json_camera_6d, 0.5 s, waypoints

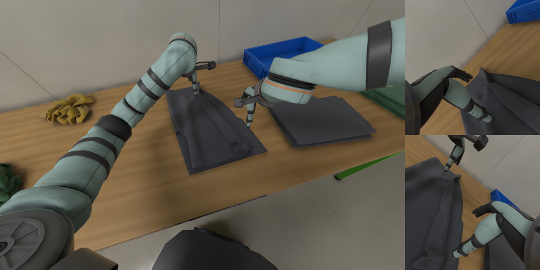R 136 -72 426, 0 57 82, 1 -82 57, 81, tips 12 -11 103, 17 88 105, 4 90 106. L -36 -202 551, 14 51 85, 21 82 -53, 81, tips 13 11 103, 18 -88 105, 4 -90 105. Base. Head 18 38. Camera 432, -8 -59 -80
{"right": {"position": [0.136, -0.072, 0.426], "rotation": [-1.000, -0.012, 0.005, 0.013, -0.823, 0.568], "gripper": 0.081, "thumb": [0.012, -0.011, 0.103], "index": [0.017, 0.088, 0.105], "middle": [0.004, 0.090, 0.106]}, "left": {"position": [-0.036, -0.202, 0.551], "rotation": [0.967, -0.255, -0.011, 0.210, 0.819, -0.533], "gripper": 0.081, "thumb": [0.013, 0.011, 0.103], "index": [0.018, -0.088, 0.105], "middle": [0.004, -0.090, 0.105]}, "base": [0.000, 0.000, 0.000], "head": [0.313, 0.664]}

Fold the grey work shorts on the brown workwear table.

{"right": {"position": [0.082, -0.044, 0.455], "rotation": [-0.989, 0.058, 0.135, 0.033, -0.808, 0.588], "gripper": 0.081, "thumb": [0.012, -0.011, 0.104], "index": [0.017, 0.089, 0.104], "middle": [0.004, 0.089, 0.105]}, "left": {"position": [-0.026, -0.167, 0.573], "rotation": [0.934, -0.354, -0.045, 0.262, 0.767, -0.586], "gripper": 0.081, "thumb": [0.013, 0.010, 0.103], "index": [0.018, -0.089, 0.105], "middle": [0.004, -0.089, 0.105]}, "base": [0.000, 0.000, 0.000], "head": [0.313, 0.664]}
